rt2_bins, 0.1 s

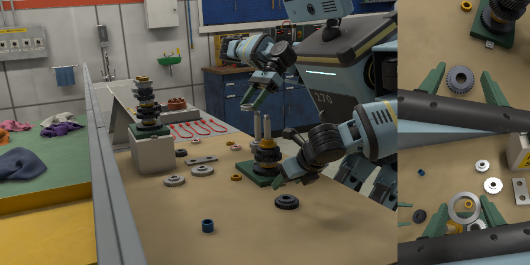R 472 41 248, 70 11 -71, 16 -99 0, 57. L 492 297 72, 8 -70 -71, -99 -12 0, 64. Base. Camera 969 1089 475, -28 -92 -26, -95 31 -8

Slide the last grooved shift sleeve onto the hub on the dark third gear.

0 120 140 129 128 128 128 150 128 128 128 128 128 128 106 128 128 128
